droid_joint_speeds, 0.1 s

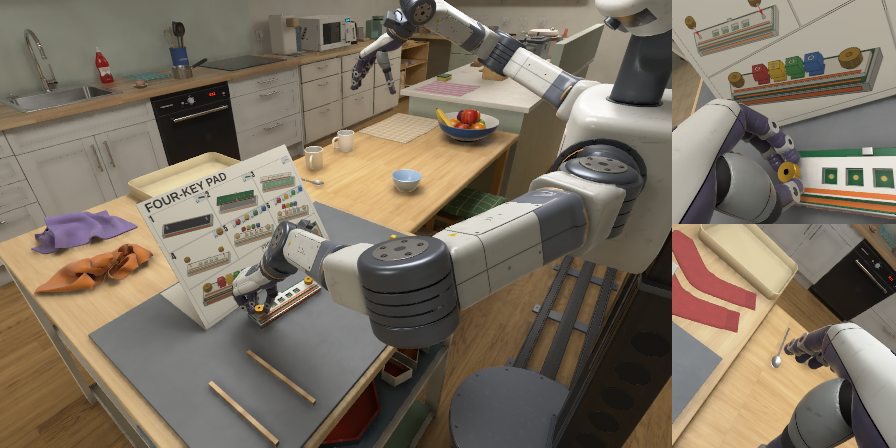R joints 108 29 -76 87 -107 93 -125, 615 -108 402, 0 0 -100, 100 0 0, 96, tips 15 -12 123, 21 106 124, 4 106 125, -13 107 122, -28 104 102. L joints 90 68 -111 96 52 -48 66, 587 427 47, -1 0 -100, -95 -30 1, 12, tips 16 -35 123, 24 -61 125, 6 -63 125, -10 -41 58, -21 -40 52. Torso joints 626. Base. Camera 99 828 633, 49 -70 -53, -83 -56 -3

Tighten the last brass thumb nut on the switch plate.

[0.00, 0.00, 0.00, 0.01, 0.00, 0.00, 0.01, 0.00, 0.000, 0.000, 0.000, 0.000, 0.000, 0.000, 0.000, 0.000, 0.000, 0.000, 0.000, 0.000, 0.000, 0.000, 0.000, 0.04, 0.07, -0.05, -0.24, 1.14, 0.57, -1.93, 1.00, -0.011, 0.010, 0.010, 0.000, 0.000, 0.000, 0.000, 0.000, 0.000, 0.000, 0.000, 0.000, 0.000, 0.000, 0.000, 0.001, 0.000, 0.000, 0.00]
